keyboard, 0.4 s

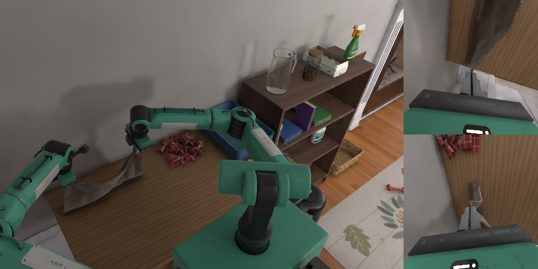R -225 927 951, -19 96 22, 60 29 -74, 3. L -451 931 771, -17 96 23, 59 28 -75, 3. Base. Camera 1158, 3 66 75, 100 -4 0

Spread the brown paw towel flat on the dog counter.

R> d29 r37 w24 i2 j2 x3 L> d20 r37 w15 i2 j2
